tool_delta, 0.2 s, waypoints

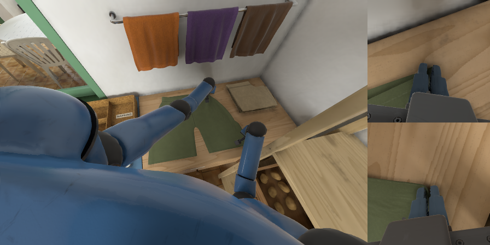R 394 719 311, 28 93 23, 64 0 -77, 8. L 192 717 695, 19 83 53, 94 0 -34, 8. Base. Head 22 60. Camera 1537, 0 86 50, 100 0 0

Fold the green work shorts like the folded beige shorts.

R499501504500500500501 L497500504500499500501 B500500500 E500500
